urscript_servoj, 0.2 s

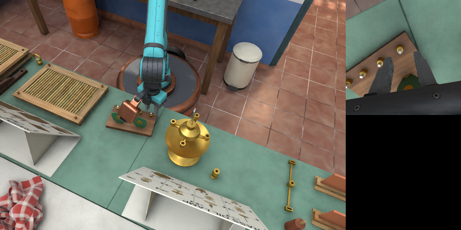R joints -19 -7 120 0 65 33, 537 164 75, 3 0 -100, 23 97 1, 34. Camera 1095 395 890, -56 -14 -81, -34 94 8
servoj([-0.3355, -0.1195, 2.0968, -0.0080, 1.1346, 0.5731])
rq_move(176)

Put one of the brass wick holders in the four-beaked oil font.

servoj([-0.3214, -0.1135, 2.1013, 0.0037, 1.1501, 0.5548])
